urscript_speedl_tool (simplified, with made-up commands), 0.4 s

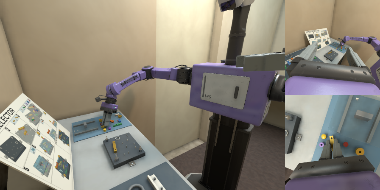R -231 403 712, -23 89 -39, -85 1 53, 11. L 231 27 309, -89 9 45, 45 3 89, 94. Base. Camera 429, -1 31 95, 100 2 0

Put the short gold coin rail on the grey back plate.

right: speedl(in_tool([0.074, -0.078, -0.080, -0.29, 0.00, 0.56]), a=5)
right: rq_move(255)
left: speedl(in_tool([0.000, 0.000, 0.000, 0.00, 0.00, 0.00]), a=5)
left: rq_move(0)
set_base([0.000, 0.000, 0.000])
